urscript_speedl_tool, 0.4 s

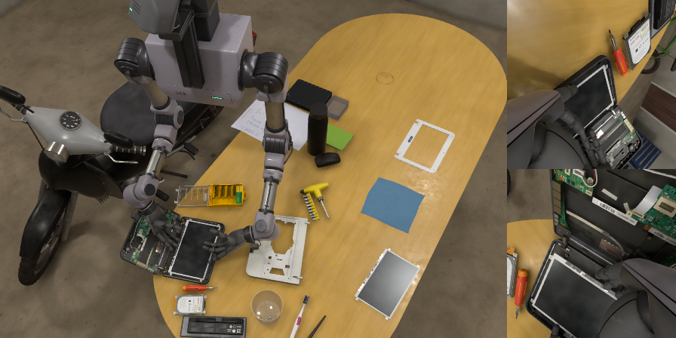R -388 1602 882, 87 25 -42, -30 95 -7, 96, tips 15 -12 123, 28 125 114, 5 125 122, -17 119 117, -40 102 103. L -261 1584 850, -94 -34 6, 35 -92 20, 96, tips 15 12 123, 31 -148 91, 5 -99 125, -15 -98 122, -46 -128 77. Base. Camera 1695, -5 80 59, 100 6 0

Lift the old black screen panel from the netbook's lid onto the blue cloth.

speedl(in_tool([0.001, -0.009, -0.004, 0.00, 0.00, 0.00]), a=5) # right
rq_move(0) # right
set_thumb([0.000, 0.000, 0.000]) # right
set_index([0.000, 0.000, 0.000]) # right
set_middle([0.000, 0.000, 0.000]) # right
set_ring([-0.002, 0.005, -0.002]) # right
set_little([0.000, 0.000, 0.000]) # right
speedl(in_tool([0.001, 0.016, 0.004, -0.03, 0.00, 0.00]), a=5) # left
rq_move(0) # left
set_thumb([0.000, 0.000, 0.000]) # left
set_index([-0.004, 0.025, 0.032]) # left
set_middle([0.000, 0.000, 0.000]) # left
set_ring([0.000, 0.000, 0.000]) # left
set_little([0.001, 0.005, 0.011]) # left
set_base([0.000, 0.000, 0.000])
